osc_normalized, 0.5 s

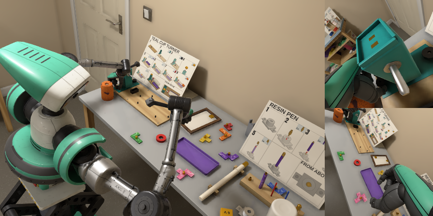R 395 -300 308, 0 -1 -100, 82 58 0, 23, tips 15 21 124, 15 73 125, 6 43 74, -10 41 66, -21 39 60. L 623 409 31, -2 -1 -100, 3 -100 1, 9, tips 18 -30 124, 15 -65 125, 7 -44 71, -10 -40 62, -21 -39 57. Base. Camera -265 -870 1068, 57 56 -61, 73 -68 6

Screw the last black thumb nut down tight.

[0.000, 0.000, 0.000, 0.000, 0.000, 0.000, 0.53, 0.000, 0.000, 0.000, 0.000, 0.000, 0.000, 0.000, 0.000, 0.000, 0.000, 0.000, 0.000, 0.000, 0.000, 0.000, 0.001, -0.002, -0.001, -0.001, -0.003, -0.432, 1.00, -0.003, 0.004, 0.007, 0.000, 0.003, -0.007, 0.001, -0.001, -0.026, -0.002, -0.002, -0.018, -0.003, -0.004, -0.018, 0.000, 0.000, 0.000]
